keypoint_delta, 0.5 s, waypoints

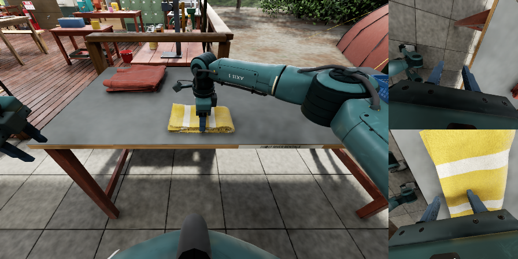R 29 373 460, 0 100 5, 0 -5 100, 63. L -398 297 262, 1 98 18, 0 -18 98, 44. Base. Head 0 42. Camera 1192, 0 67 74, 100 0 0

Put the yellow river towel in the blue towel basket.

R500508501500500498500500498 L500499501501501498501500498 B501500500
